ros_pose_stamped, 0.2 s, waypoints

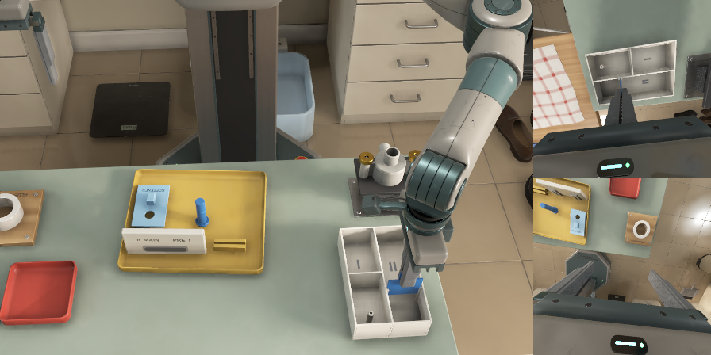R 421 -385 271, 0 0 -100, 0 -100 0, 128. L 749 292 81, 1 0 -100, -100 -2 -1, 2. Camera 1346 25 1082, -64 3 -77, 4 100 0
right_pose: {position: {x: 0.4209, y: -0.3845, z: 0.2711}, orientation: {x: -1.000, y: 0.000, z: 0.001, w: 0.001}}
right_gripper: {position: 0.1280}
left_pose: {position: {x: 0.7486, y: 0.2920, z: 0.0811}, orientation: {x: -0.714, y: 0.700, z: -0.002, w: 0.003}}
left_gripper: {position: 0.0022}

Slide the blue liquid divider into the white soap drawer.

right_pose: {position: {x: 0.4212, y: -0.3846, z: 0.2710}, orientation: {x: -1.000, y: 0.000, z: 0.001, w: 0.001}}
left_pose: {position: {x: 0.7488, y: 0.2926, z: 0.0731}, orientation: {x: -0.714, y: 0.700, z: -0.002, w: 0.003}}
left_gripper: {position: 0.0000}
